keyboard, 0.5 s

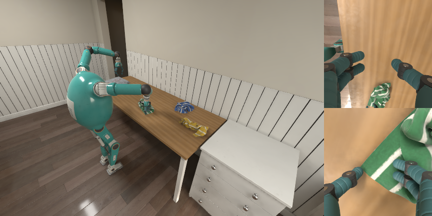R -132 847 1283, 0 100 0, 22 0 98, 50, tips 0 -34 146, 12 33 147, -12 33 147. L -517 560 1707, 1 100 0, 71 -1 71, 45, tips 0 31 146, 12 -31 147, -12 -30 146. Base. Camera 1666, 2 52 85, 100 -5 0

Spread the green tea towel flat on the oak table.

R> f5 index 0 1 -1 L> x1
